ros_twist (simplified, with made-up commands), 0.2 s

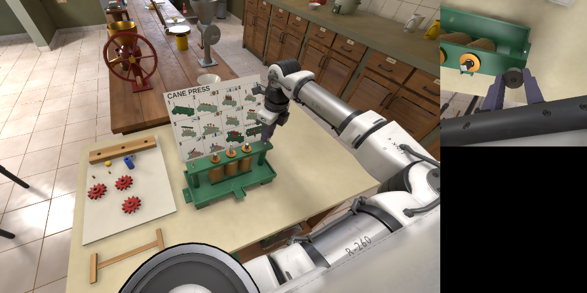R 610 -352 213, 0 0 -100, 43 -90 0, 29. Base. Head -22 49. Camera 243 -29 679, 61 -25 -75, -37 -93 0

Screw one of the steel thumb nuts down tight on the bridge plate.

twist: {linear: {x: -0.012, y: -0.002, z: -0.017}, angular: {x: 0.15, y: 0.03, z: 0.00}}
gripper: {position: 0.000}
cmd_vel: {linear: {x: 0.000, y: 0.000}, angular: {z: 0.00}}
head: {pan: 0.00, tilt: 0.00}
